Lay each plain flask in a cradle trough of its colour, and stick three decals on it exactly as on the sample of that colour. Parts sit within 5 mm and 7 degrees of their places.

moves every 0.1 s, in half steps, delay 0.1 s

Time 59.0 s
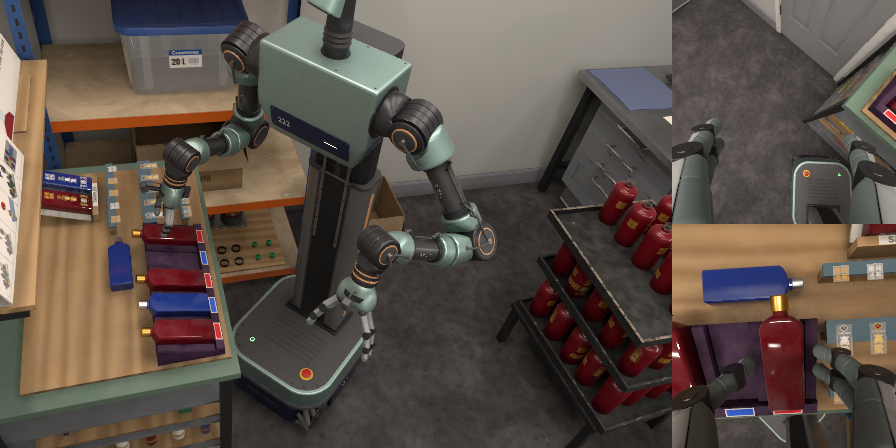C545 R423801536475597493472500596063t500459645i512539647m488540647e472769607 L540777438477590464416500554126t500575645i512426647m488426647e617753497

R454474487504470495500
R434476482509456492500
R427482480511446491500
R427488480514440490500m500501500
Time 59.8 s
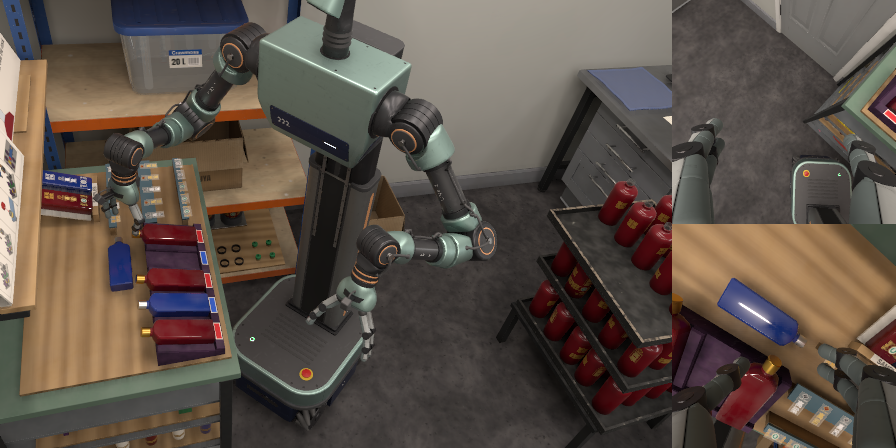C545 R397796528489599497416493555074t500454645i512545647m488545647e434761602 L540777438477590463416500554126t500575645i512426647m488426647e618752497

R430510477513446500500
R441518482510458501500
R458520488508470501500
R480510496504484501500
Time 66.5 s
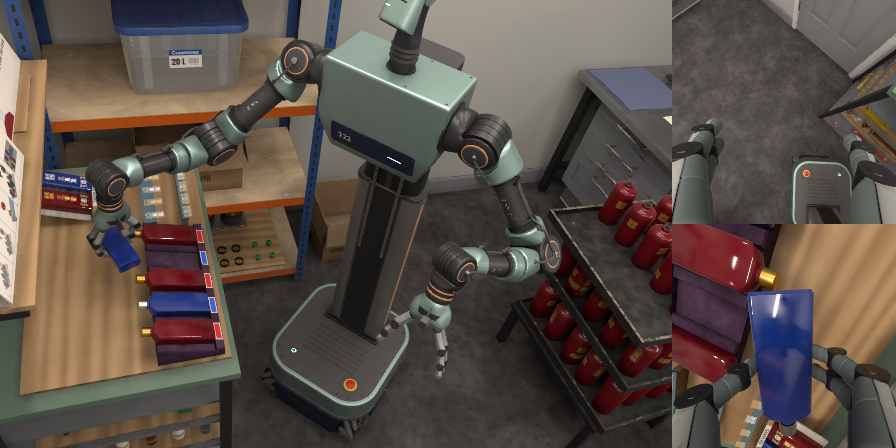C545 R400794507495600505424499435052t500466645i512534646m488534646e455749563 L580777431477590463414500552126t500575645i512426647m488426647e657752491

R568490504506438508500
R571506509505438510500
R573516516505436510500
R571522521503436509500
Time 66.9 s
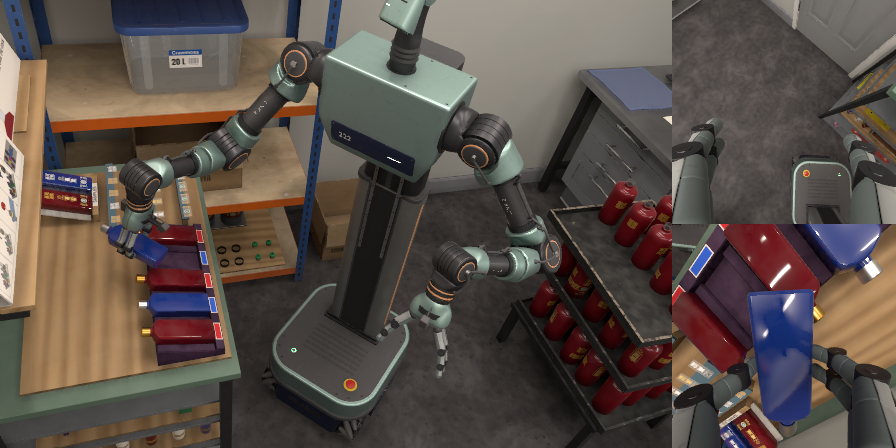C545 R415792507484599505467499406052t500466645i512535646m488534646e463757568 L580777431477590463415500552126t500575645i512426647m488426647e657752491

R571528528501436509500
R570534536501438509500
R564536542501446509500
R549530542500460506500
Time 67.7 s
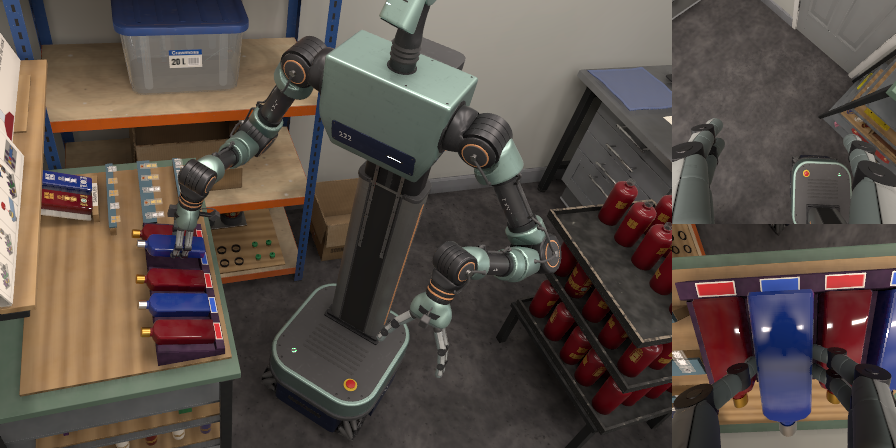C545 R435802518475596492528500404052t500466645i512535646m488534646e479764594 L580777431477590463415500552126t500575645i512426647m488426647e657752491

R501498503
R501500503
R497514503
R493528502
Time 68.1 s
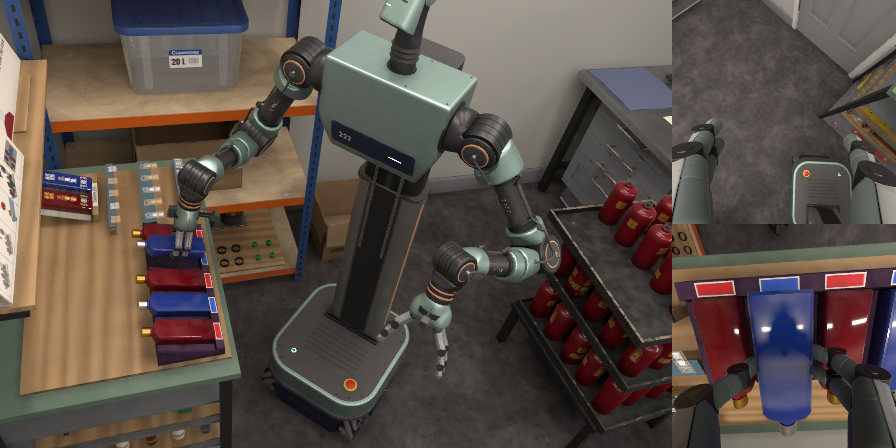C545 R435803518475597493528500404052t500466645i512535646m488534646e479764594 L580777431477590463414500552126t500575645i512426647m488426647e657752491

R494532500
R494530500
R494524500
R497516501
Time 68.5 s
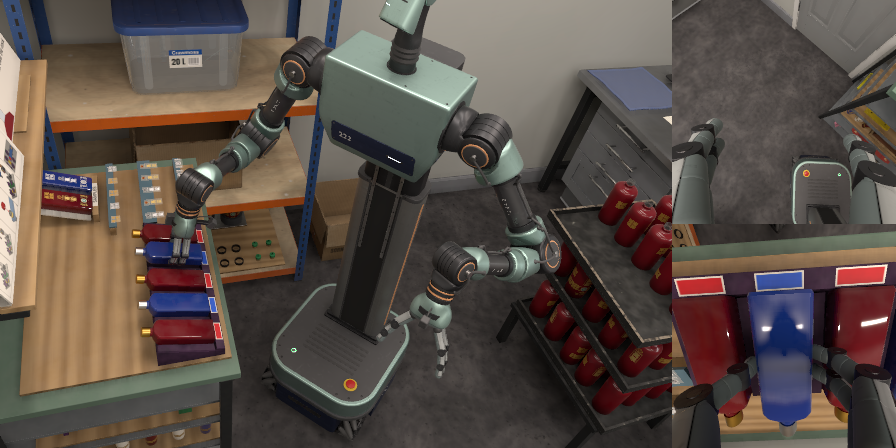C545 R433810518475597493528500404052t500466645i512534646m488534646e481765594 L580777431477590463415500552126t500575645i512426647m488426647e657752491

R500510500
R501506503
R501504503
hold
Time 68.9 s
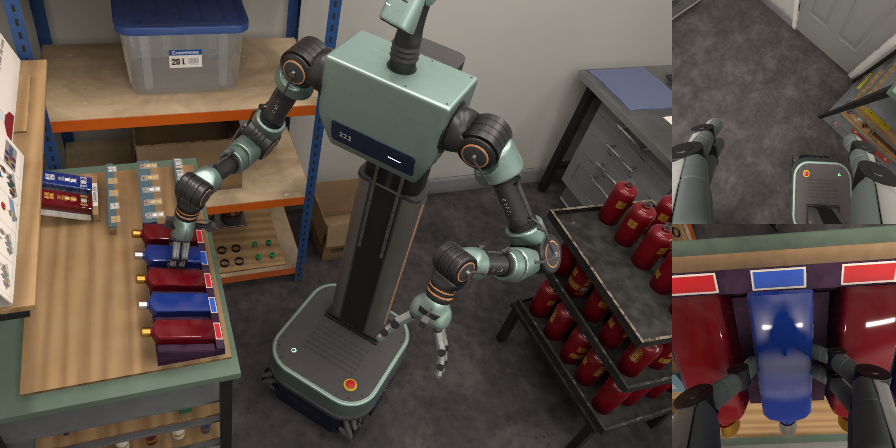C545 R433813518475597493528500404052t500466645i512535646m488535646e482766593 L580777431477590463414500552126t500575645i512426647m488426647e657752491

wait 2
Rt500515497i500488498m500488498
Rt500499500i500499500m500499500
Rt500499500i500501500m500501500
Rt500498500i500503500m500503500
Rt500498500i500504500m500504500
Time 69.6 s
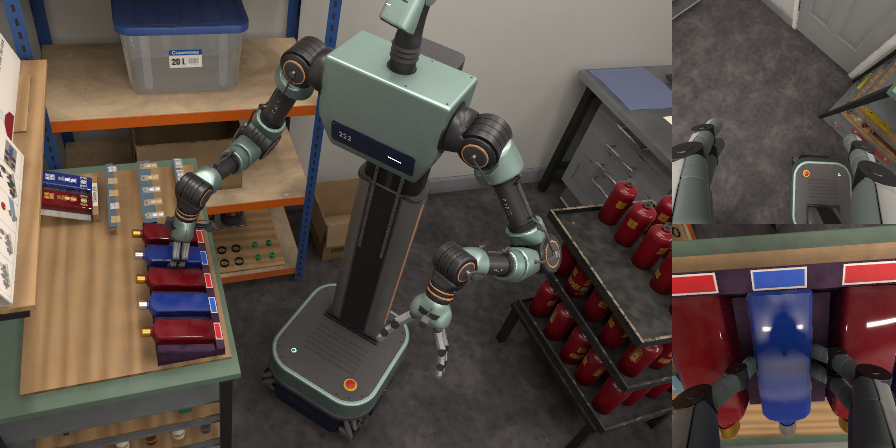C545 R433813518475597493528500404055t500463645i512536646m488536647e482766593 L580777431477590463415500552126t500575645i512426647m488426647e657752491

Rt500498500
Rt500498500
Rt500498500
R502488501
R508472503
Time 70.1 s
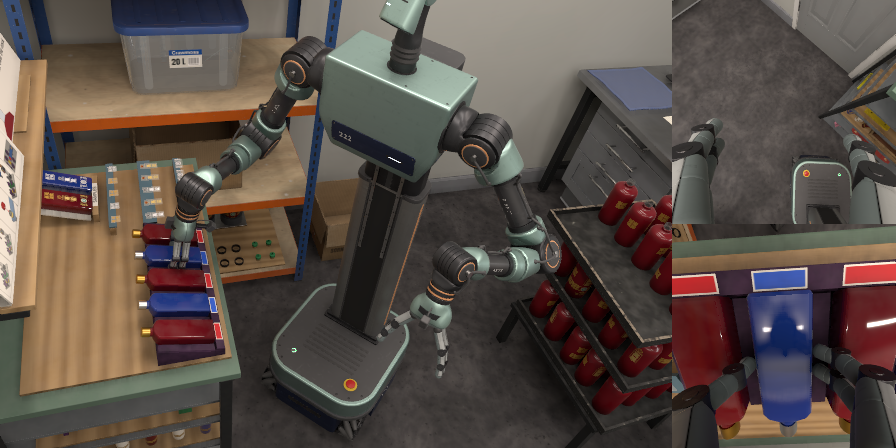C545 R433813518475597493528500404062t500461645i512539646m488539647e482766593 L580777431477590463415500552126t500575645i512426647m488426647e657752491

R511458504
R513454506
R511464506
hold
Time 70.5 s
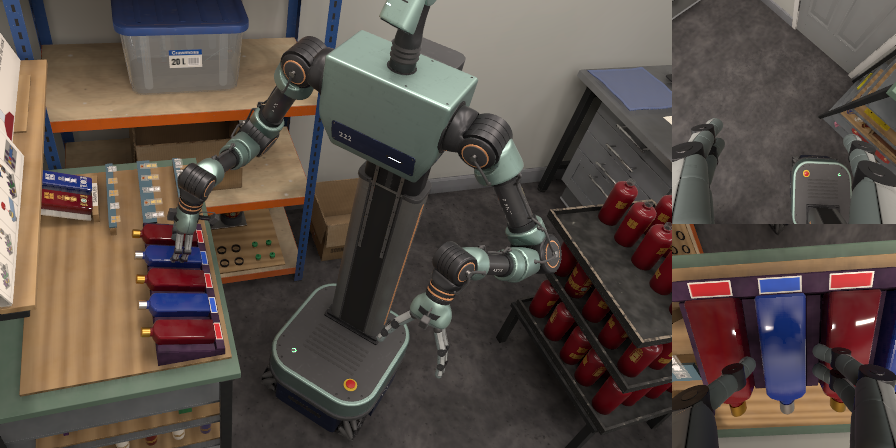C545 R435805519475596492528500404062t500460645i512539646m488539647e480765595 L580777431477590463414500552126t500575645i512426647m488426647e657752491

hold
hold
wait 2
Rt500494502i500505501m500505501
Rt500487504i500516503m500516503
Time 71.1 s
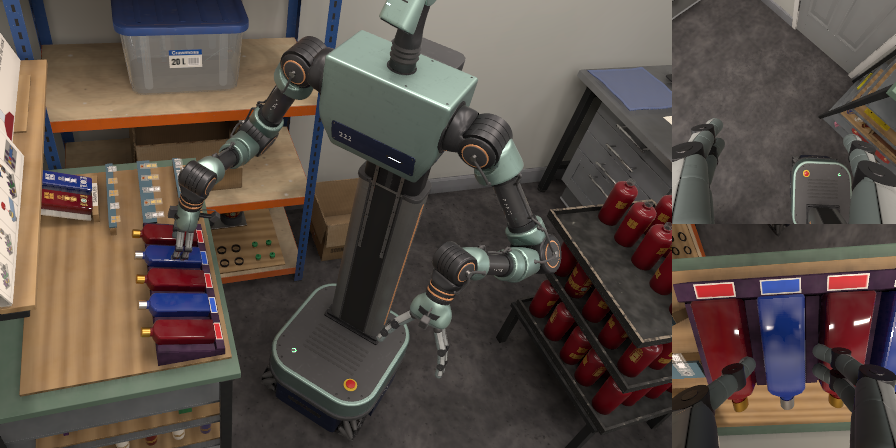C545 R435804519475597493528500404062t500460645i512539646m488539647e480764595 L580777431477590463414500552126t500575645i512426647m488426647e657752491

Rt500472502i500523502m500523502
Rt500474500i500529499m500529499
Rt500479497
hold
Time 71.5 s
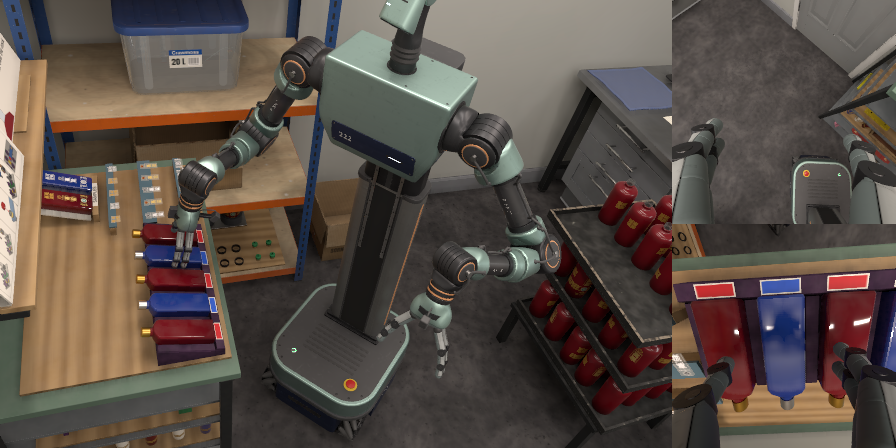C545 R435804519475597493528500404118t500432648i512567649m488567649e480764595 L580777431477590463415500552126t500575645i512426647m488426647e657752491

hold
Ri500501499m500501499
R499494504t500504499i500496499m500496499
R486480510501510498500t500512500i500489500m500489500
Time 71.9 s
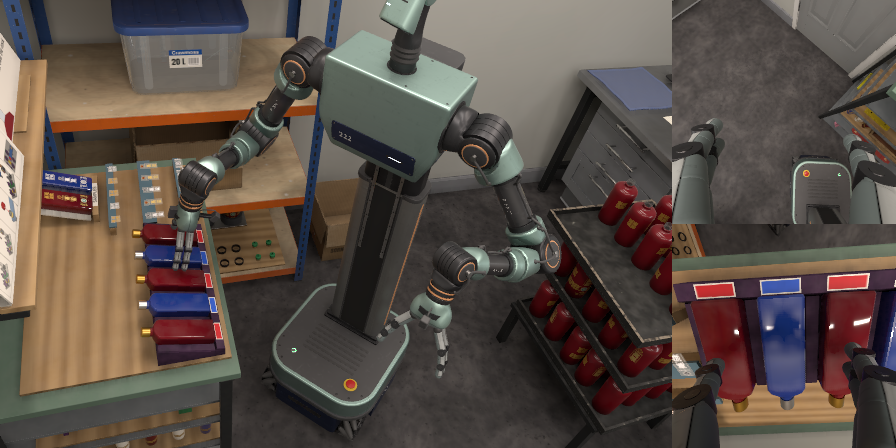C545 R435804519475597493528500404126t500425646i512573647m488573647e480764595 L580777431477590463415500552126t500575645i512426647m488426647e657752491

R470468520501524496500i500489500m500489500
R447468533500540494500t500510500i500489500m500489500
R432476545499552491500t500507499i500489499m500490499
R427486548499560489500t500506499i500489499m500490499
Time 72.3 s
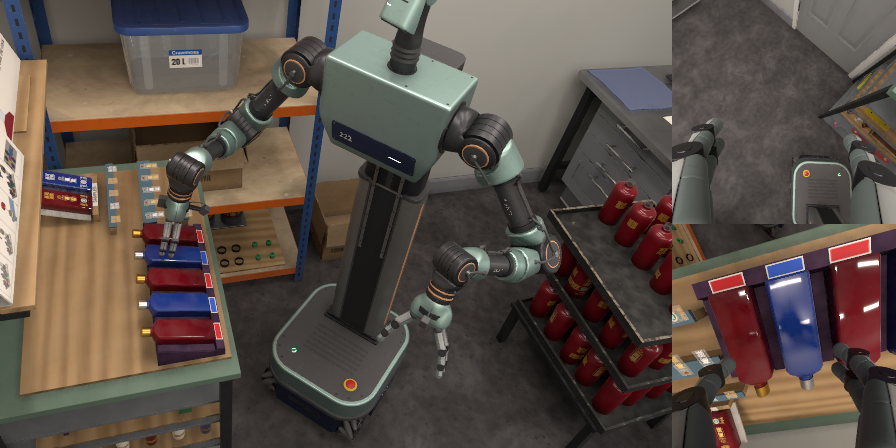C545 R427798524477597498507500400104t500439646i512559647m488559647e470759597 L580777431477590463415500552126t500575645i512426647m488426647e657752491

R430494546497562489500t500505500i500489500m500489500
R433500543495562490500t500506500i500487497m500488498
R437504542494562492500t500508500i500487492m500487493
R437506542494564492500t500509499i500487487m500487488
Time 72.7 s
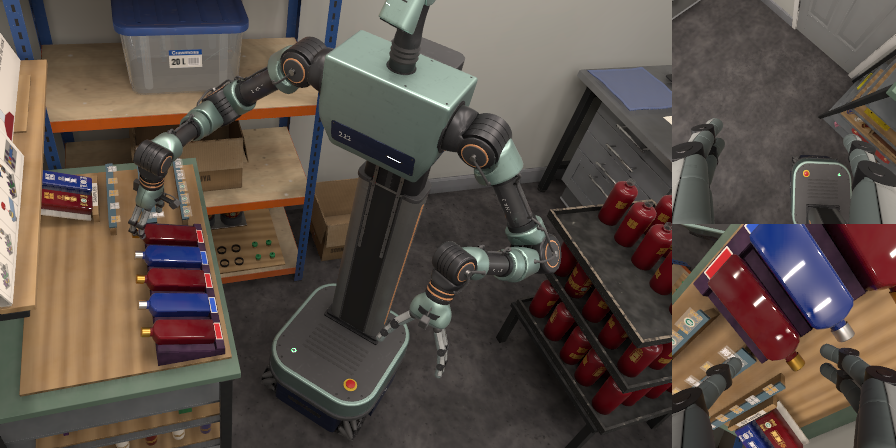C545 R412798533486599504463499407082t500446646i512544645m488545646e456747602 L580777431477590463415500552126t500575645i512426647m488426647e657752491

R436510542494564492500t500509498i500488487m500488486
R435514544492562493500t500509495i500489492m500489491
R434518546491562495500t500509491i500491496m500491495
R432526547491562497500t500510488i500497499m500497499
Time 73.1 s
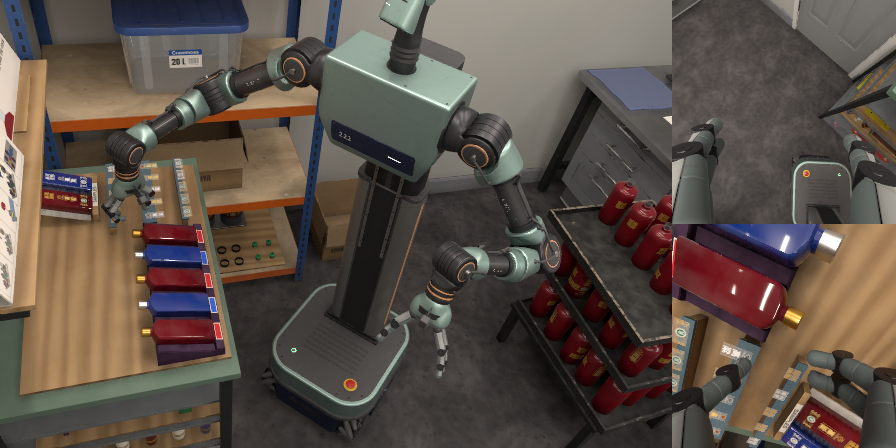C545 R398801542495600504424499434055t500457642i512529631m488529631e450740603 L580777431477590463415500552126t500575645i512426647m488426647e657752491

R437534544492556497500t500511489i500497500m500496500
R448540537494546498500t500510493m500498500
R467542525494532500500t500508497
R485526512497516501500t500499503i500498499m500498499
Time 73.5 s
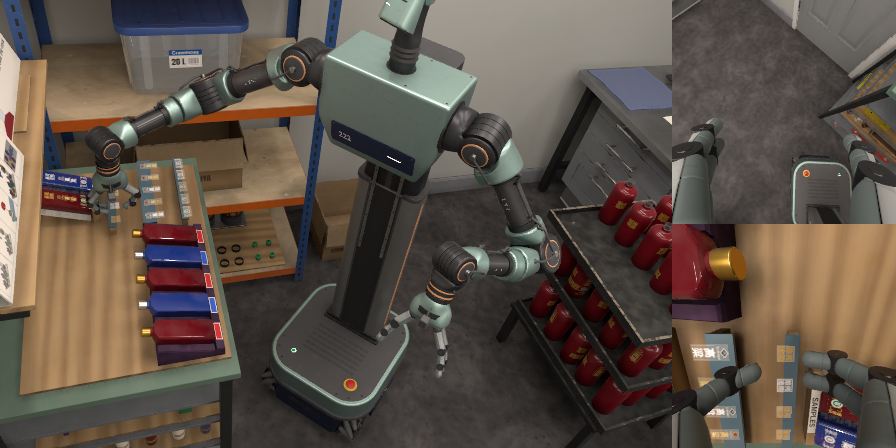C545 R386808550498600500406499467037t500471630i512525631m488525631e447738601 L580777431477590463415500552126t500575645i512426647m488426647e657752491

R496508505t500501501i500493497m500493497
Rt500502499i500500499m500499500
Ri500502501m500501501
hold
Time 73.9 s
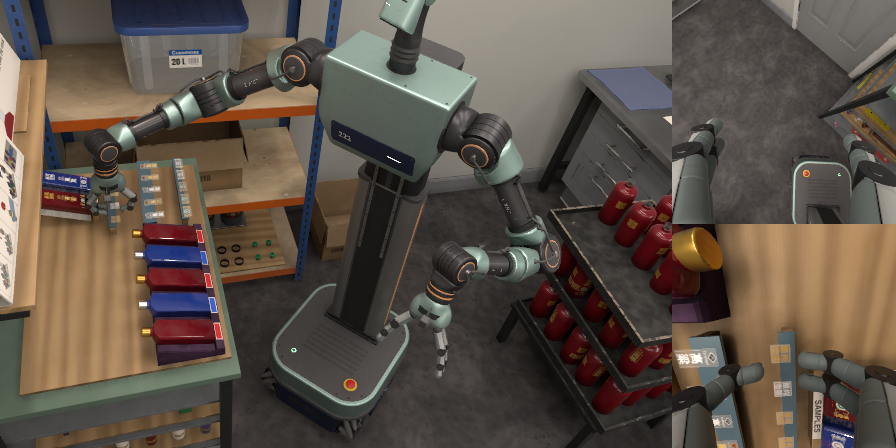C545 R384811551498600500404498471032t500473630i512522629m488522630e448739599 L580777431477590463414500552126t500575645i512426647m488426647e657752491

hold
R504510501m500501500
R504522501498502499500
R504528501
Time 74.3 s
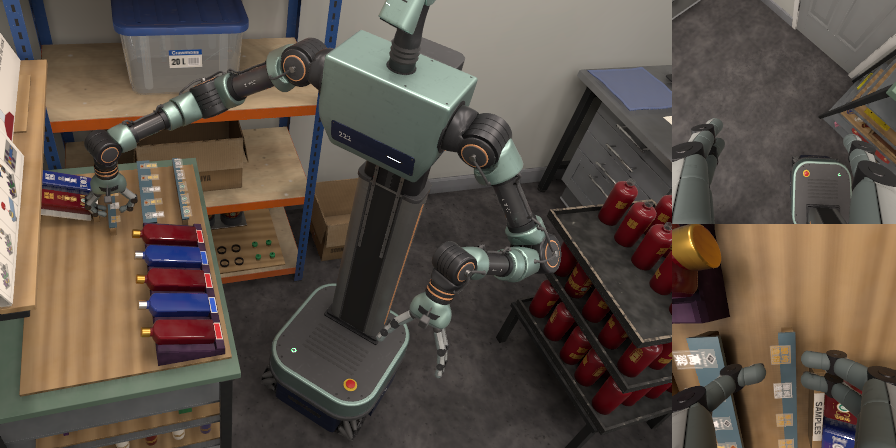C545 R385813551498600500404498471033t500474629i512524631m488524631e448740599 L580777431477590463415500552126t500575645i512426647m488426647e657752491

R502524501
R502520501
R502514501
R502508501
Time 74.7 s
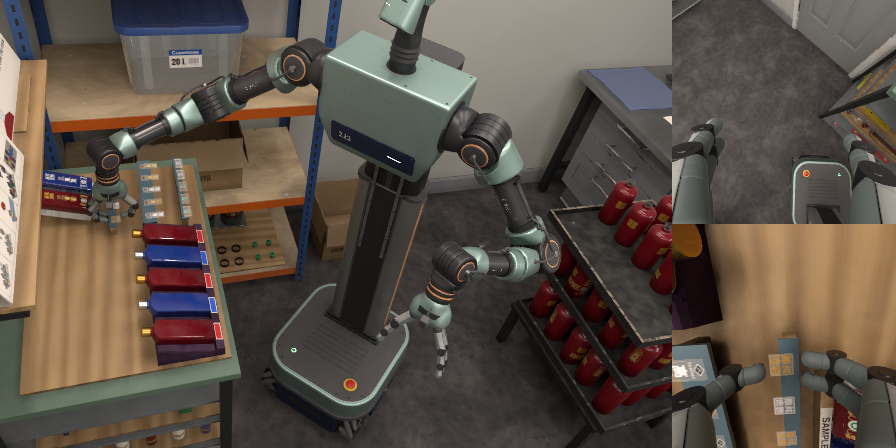C545 R385818551498600499404498472033t500474629i512525631m488524631e449742596 L580777431477590463414500552126t500575645i512426647m488426647e657752491

R502506501
hold
R502500501
hold
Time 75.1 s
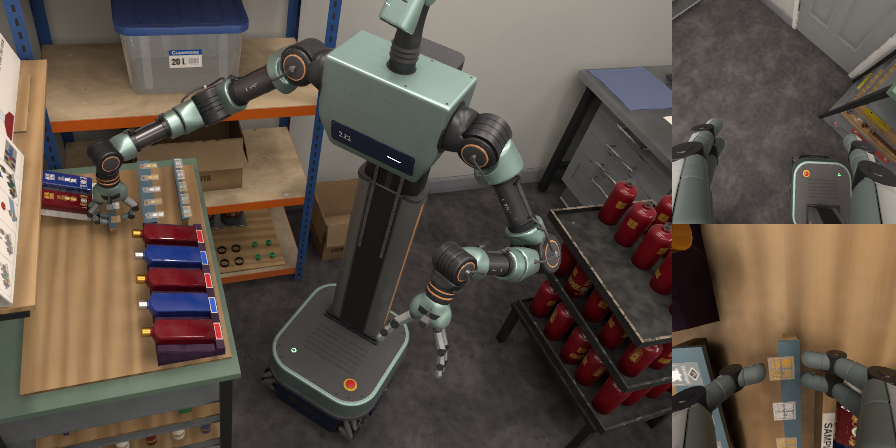C545 R385819551498600499404498472033t500474629i512525631m488524631e450743595 L580777431477590463415500552126t500575645i512426647m488426647e657752491

hold
Rt500509500i500491500m500492500
Rt500502500i500499500m500499500
Rt500502499i500498499m500498499
R499498502t500501499i500499499m500499499
hold
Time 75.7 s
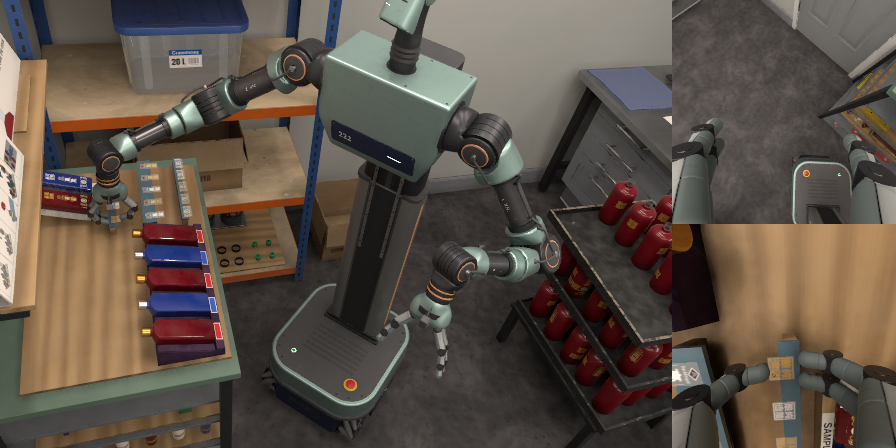C545 R385819551498600499404498472027t500478630i512522631m488522631e450743595 L580777431477590463415500552126t500575645i512426647m488426647e657752491

R498498499501500498500
R496498499i500499500m500499500
R496498499m500499500
Rt500502500
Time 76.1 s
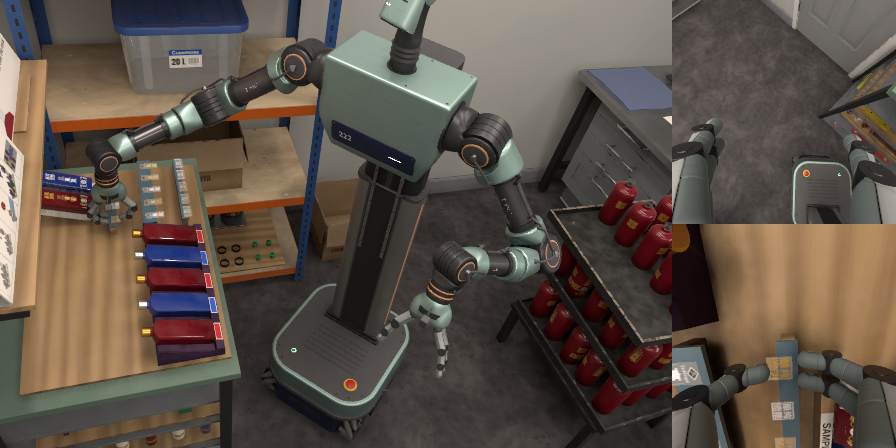C545 R384819550499600499404499472026t500478629i512520630m488521630e449743594 L580777431477590463415500552126t500575645i512426647m488426647e657752491

Ri500499500m500499500
hold
Rt500504501i500495501m500496501
Rm500496501
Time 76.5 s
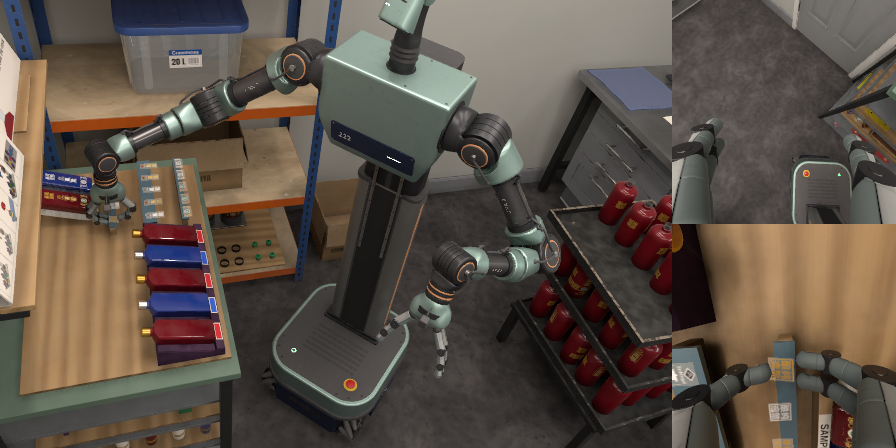C545 R384819550499600499404499472023t500479629i512520630m488520630e449743593 L580777431477590463414500552126t500575645i512426647m488426647e657752491

Rt500504500i500495500m500495500
R502498501501500498500t500500499i500499499m500500499
R502498501501500496500m500500499
R502496501
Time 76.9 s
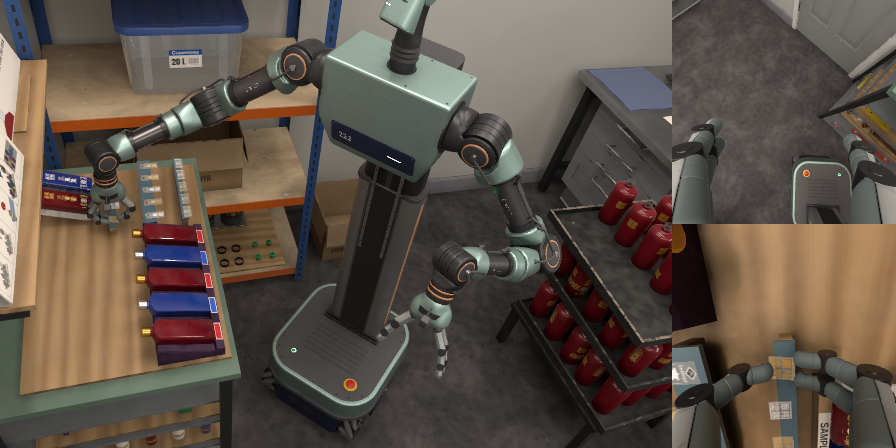C545 R384819550499600500404499472019t500481630i512517631m488517631e449743593 L580777431477590463415500552126t500575645i512426647m488426647e657752491

R501492503501500498500t500502499i500498499m500498500
R501488503
R502486501
R502484501
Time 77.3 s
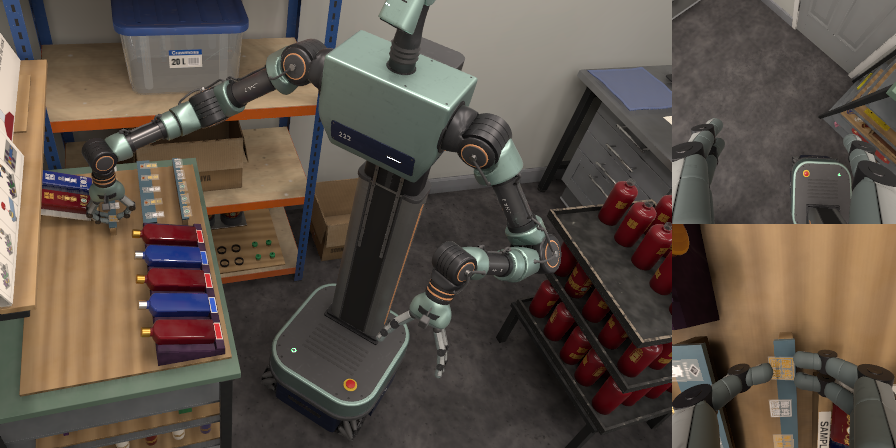C545 R384818550501600500404501472018t500481629i512516630m488517631e448743592 L580777431477590463414500552126t500575645i512426647m488426647e657752491

R502482501
R502482501
hold
hold
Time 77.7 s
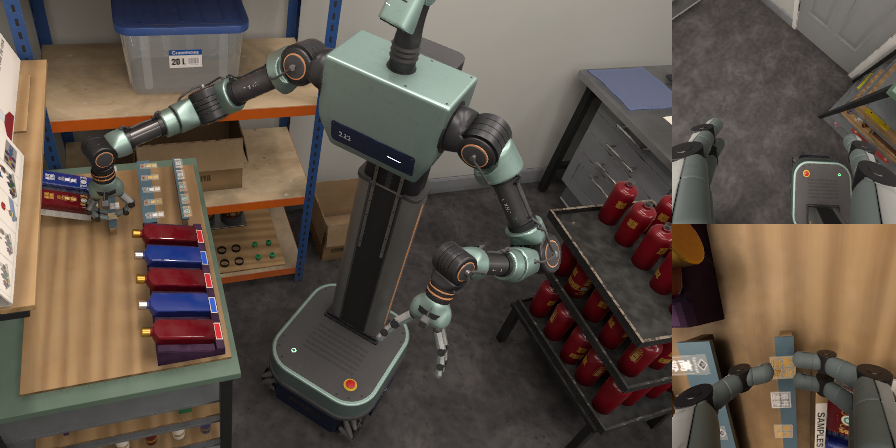C545 R384815550501600500404501472017t500482629i512516630m488516631e448741594 L580777431477590463415500552126t500575645i512426647m488426647e657752491

hold
R511478487
R523460470499500502500
R537450447499500504500
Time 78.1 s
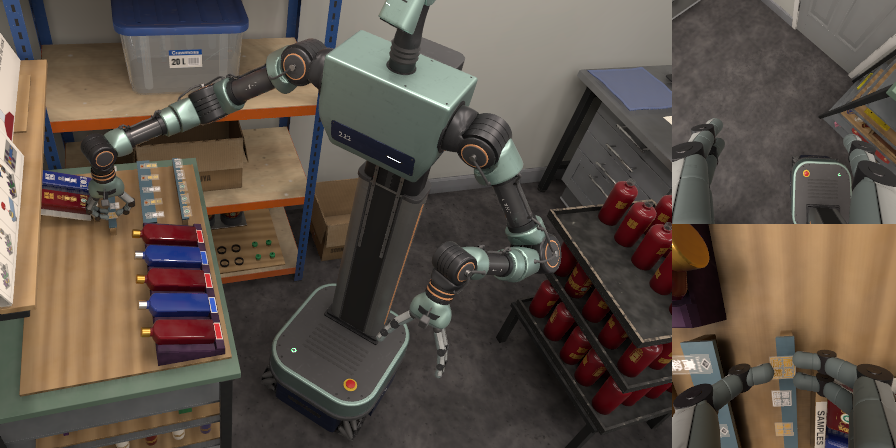C545 R384815550501600500404501472017t500482629i512516630m488516631e448741594 L580777431477590463415500552126t500575645i512426647m488426647e657752491

R550450426498500506500
R561456413497500508500
R562464407497500508500
R564470403497500508500
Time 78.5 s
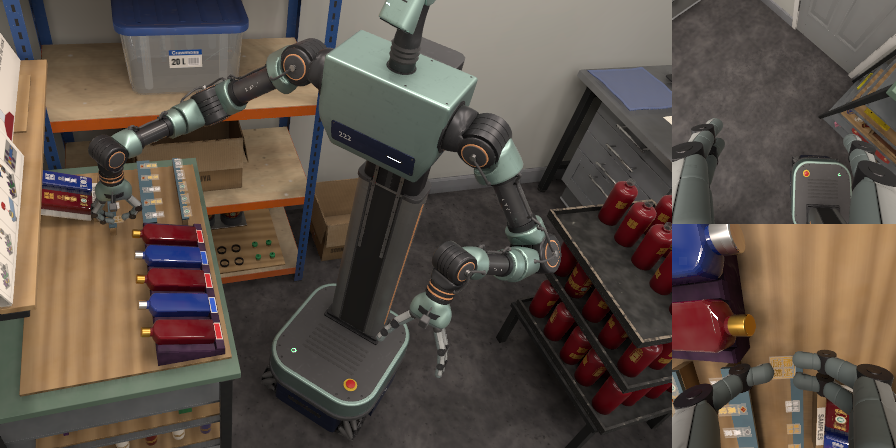C545 R394804535497600499404497472017t500482629i512516630m488516631e450744594 L580777431477590463414500552126t500575645i512426647m488426647e657752491

R564474403497500509500
R566478402497500509500
R567482400497500509500
R567484400497500509500
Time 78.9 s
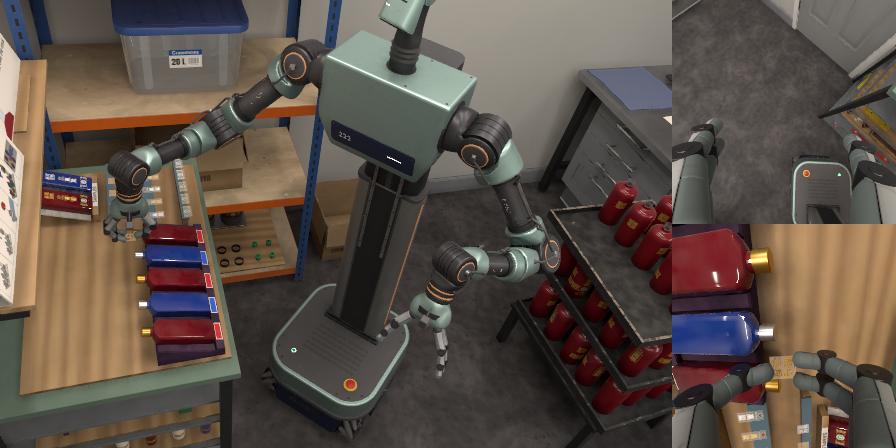C545 R405799517491600497404491472017t500482629i512516630m488516631e457753581 L580777431477590463414500552126t500575645i512426647m488426647e657753491

R565486399496500511500
R562490403496500511500
R564494401497500509500
R564498403497500509500
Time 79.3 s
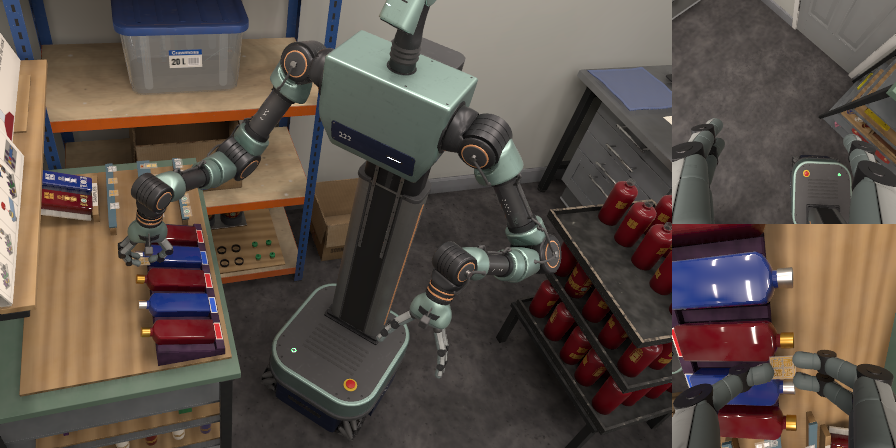C545 R421796493483598494406482472017t500482629i512516630m488516631e472761561 L580777431477590463414500552126t500575645i512426647m488426647e657752491

R563502399497500509500
R557508403499500510500
R554514408499500508500
R543524422498500506500
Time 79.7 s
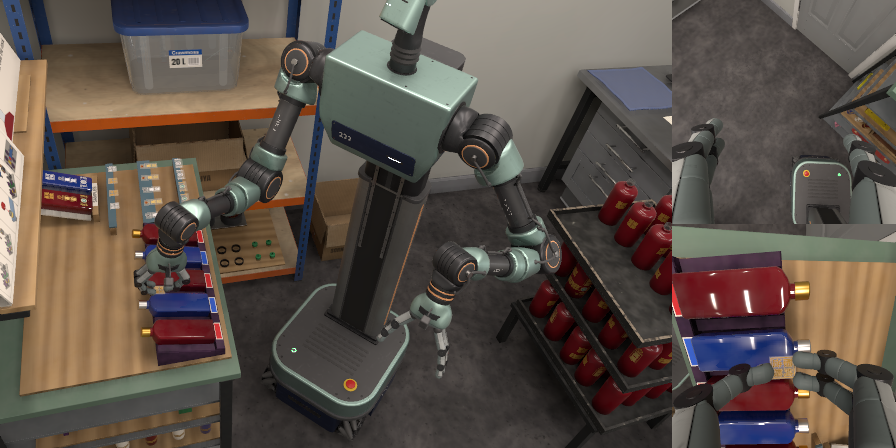C545 R434797472477597493407476473017t500482629i512516630m488516631e488761542 L580777431477590463414500552126t500575645i512426647m488426647e657752491

R528530442497500503500
R514532465497500503500
R505532478
R499526491
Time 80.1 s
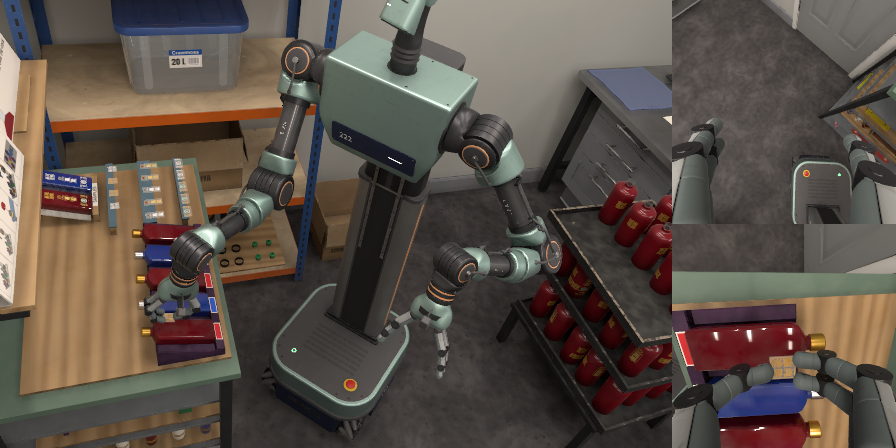C545 R441803458473596493408472473017t500482629i512516630m488516631e494757532 L580777431477590463414500552126t500575645i512426647m488426647e657752491

R494520498
R495516503
R497510503
R499506504
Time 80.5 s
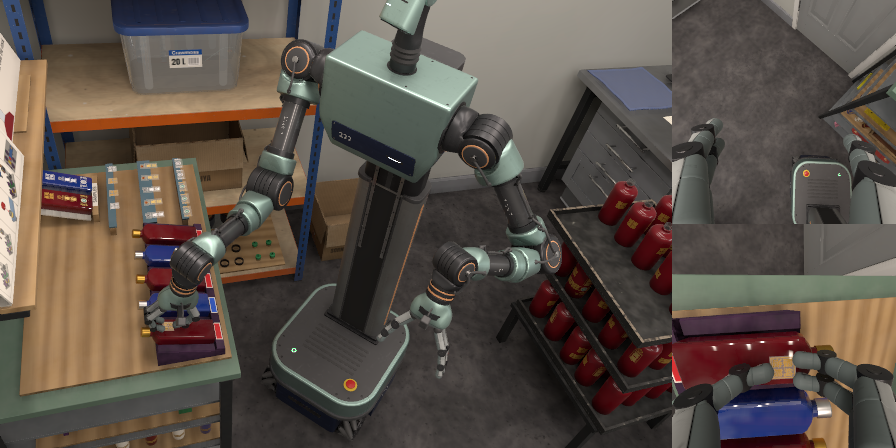C545 R440808456473596492408472473017t500482629i512516630m488516631e493756531 L580777431477590463414500552126t500575645i512426647m488426647e657752491

R499500502
R499498502
hold
hold
R499500502500498500500
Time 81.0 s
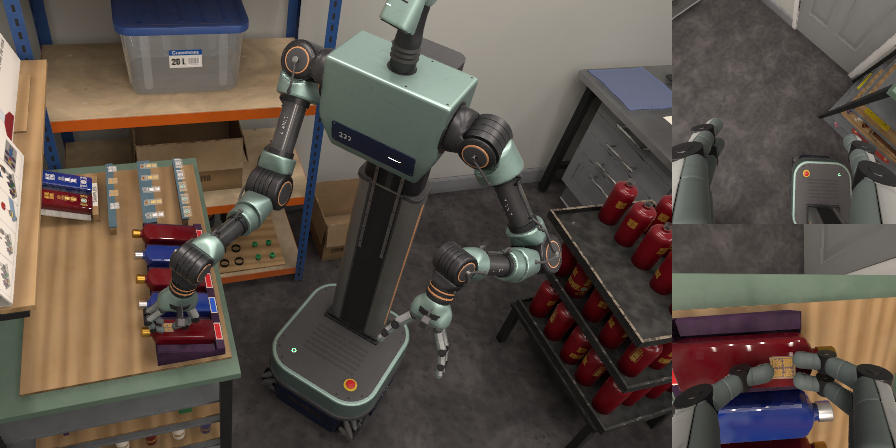C545 R440809456473596492408472473017t500482629i512516630m488516631e493756532 L580777431477590463415500552126t500575645i512426647m488426647e657752491

R499500504
hold
hold
R499498502
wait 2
Rt500501500i500500499m500501500
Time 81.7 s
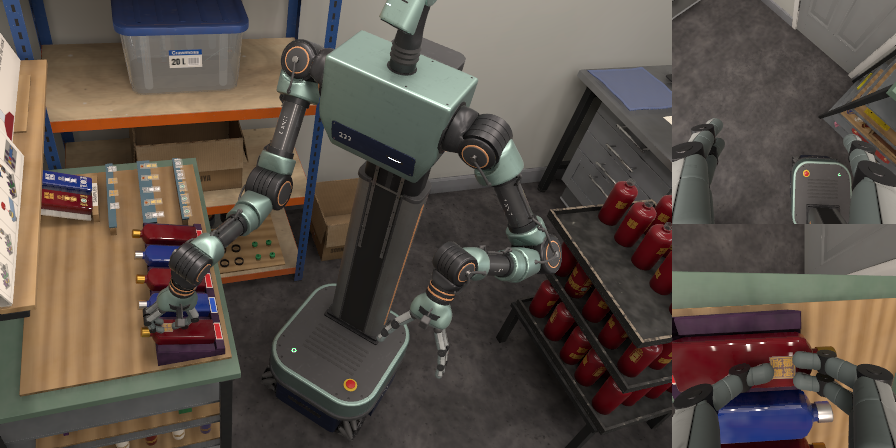C545 R440809456473596492408472473017t500482629i512516630m488516631e493756532 L580777431477590463415500552126t500575645i512426647m488426647e657752491

R497498501t500498500i500502500m500503500
Rt500497500i500504500m500504500
R497498501499500502500
R499496504498500506500
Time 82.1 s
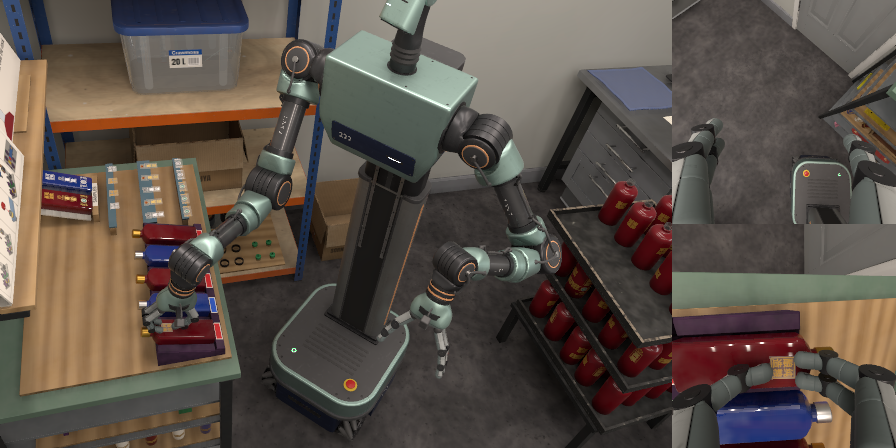C545 R440809456473596492408472473021t500480629i512518630m488519631e493756532 L580777431477590463414500552126t500575645i512426647m488426647e657752491

R501496504497500509500
R503496503496500518500
R504494501494500523500
R503496503494500517500
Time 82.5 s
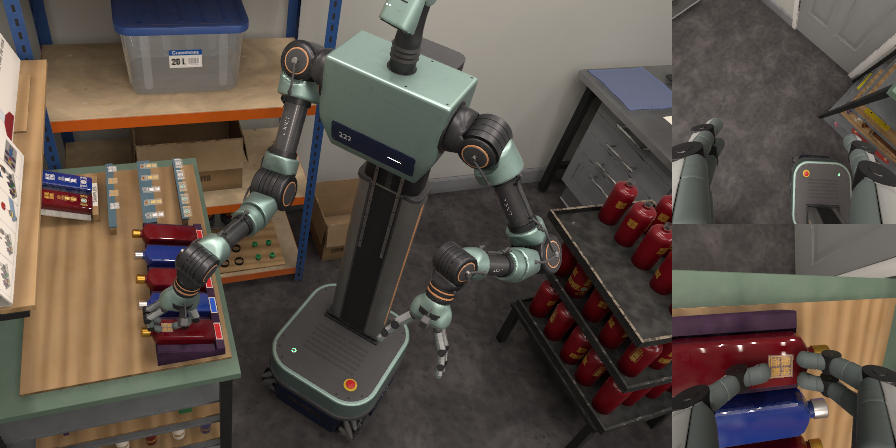C545 R440808456464593490411463473024t500479629i512520630m488520631e496757533 L580777431477590463414500552126t500575645i512426647m488426647e657752491

hold
hold
hold
hold
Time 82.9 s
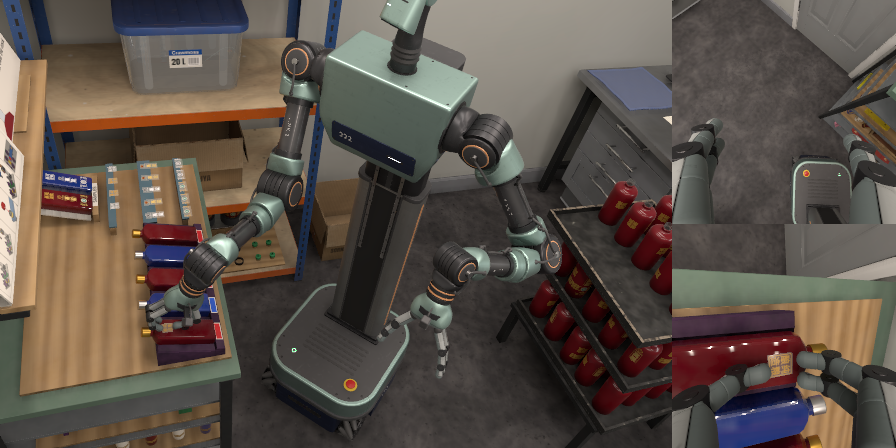C545 R440808456459591488413458474024t500479629i512520630m488520631e500759534 L580777431477590463415500552126t500575645i512426647m488426647e657752491

hold
R501500503t500506500i500495500m500495500
R503502503
R505504504i500495500m500495500
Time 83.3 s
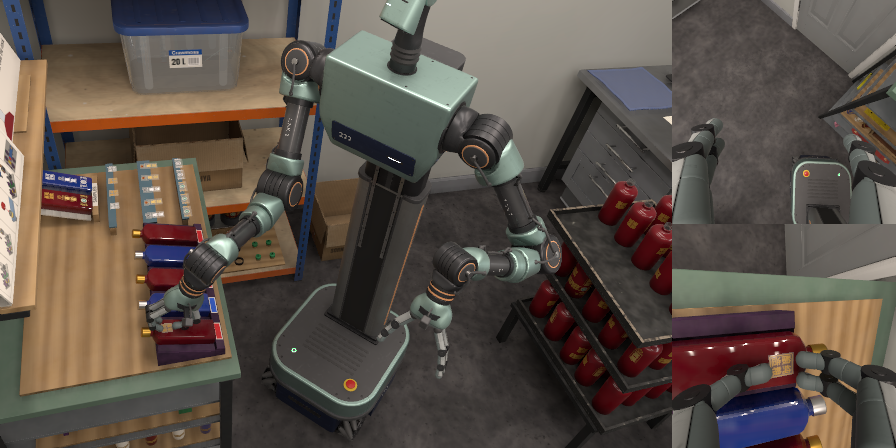C545 R440808456459591488413458474019t500482629i512518630m488518631e500759534 L580777431477590463414500552126t500575645i512426647m488426647e657752491

R505502504501500498500t500503501i500495500m500495500
R505502504501500496500
R505502504503500492500t500498500i500499500m500499500
R501502503505500485500t500501499i500497499m500497499
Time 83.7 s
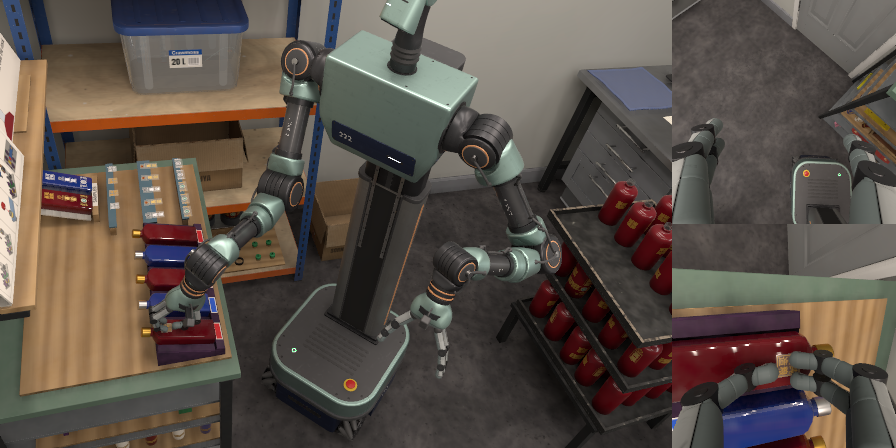C545 R441809457461591488412459474009t500486629i512513630m488513631e500759534 L580777431477590463415500552126t500575645i512426647m488426647e657752491

R497500501506500477500t500505497i500494497m500494497
R495500503506500475500t500508496i500493497m500493496
R497500503506500477500t500506497m500495498
R499498504505500485500t500497503i500504502m500504502
